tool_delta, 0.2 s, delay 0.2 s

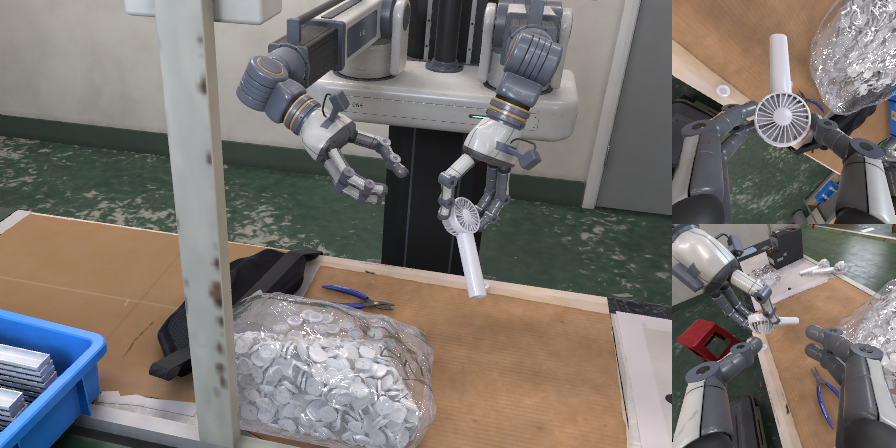R 83 428 926, 78 45 -43, -55 18 -81, 47, tips 0 -33 146, 12 31 146, -12 31 146. L 197 477 915, -35 91 -22, -80 -41 -44, 50, tips 0 33 145, 12 -35 146, -12 -33 146. Camera 624, 1 48 88, 100 -2 0

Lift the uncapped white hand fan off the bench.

R491503514507512479501t500500500i500500500m500500500 L504510483485475486485t500476493i500521495m500519496
